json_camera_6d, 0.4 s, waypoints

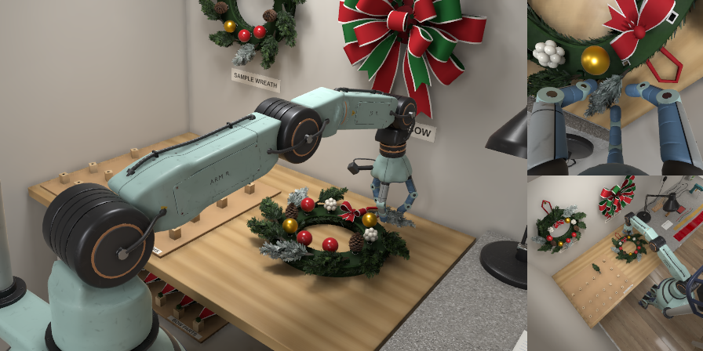R 306 84 1278, 5 91 42, 52 -38 76, 43, tips 0 -37 146, 21 13 144, -22 14 144. Base. Camera 690, 3 -90 -43
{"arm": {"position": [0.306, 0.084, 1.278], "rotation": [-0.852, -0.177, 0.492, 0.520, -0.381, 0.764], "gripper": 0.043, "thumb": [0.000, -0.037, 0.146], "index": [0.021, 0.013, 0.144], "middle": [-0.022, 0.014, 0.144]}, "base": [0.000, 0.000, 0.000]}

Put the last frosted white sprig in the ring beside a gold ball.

{"arm": {"position": [0.306, 0.071, 1.267], "rotation": [-0.852, -0.223, 0.473, 0.523, -0.384, 0.761], "gripper": 0.073, "thumb": [0.000, -0.050, 0.146], "index": [0.040, 0.022, 0.146], "middle": [-0.039, 0.022, 0.145]}, "base": [0.000, 0.000, 0.000]}
